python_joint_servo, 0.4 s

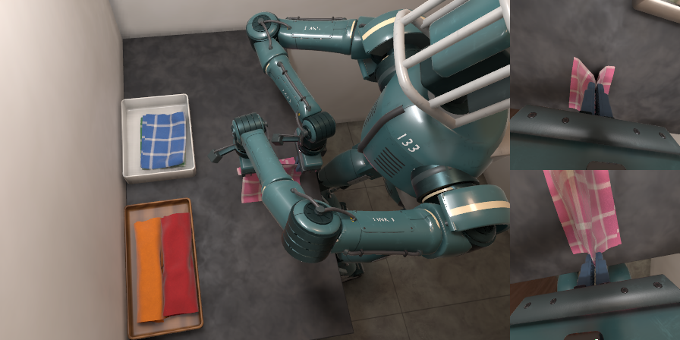R joints 75 27 -95 135 70 -92 108, 258 -62 78, 5 -1 -100, 1 -100 1, 5. L joints 104 0 -114 88 -71 67 80, 405 -62 106, -4 0 -100, 0 -100 1, 4. Torso joints 325. Camera 511 372 1063, -12 -40 -91, -99 15 6
right.servo_j([1.317, 0.469, -1.660, 2.360, 1.219, -1.612, 1.884])
right.gripper.move(0.005)
left.servo_j([1.814, 0.002, -1.998, 1.534, -1.246, 1.169, 1.402])
left.gripper.move(0.004)
torso.move(0.325)

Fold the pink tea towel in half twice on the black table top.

right.servo_j([1.386, 0.471, -1.590, 2.385, 1.335, -1.641, 1.886])
right.gripper.move(0.000)
left.servo_j([1.843, 0.015, -1.975, 1.536, -1.221, 1.197, 1.403])
left.gripper.move(0.000)
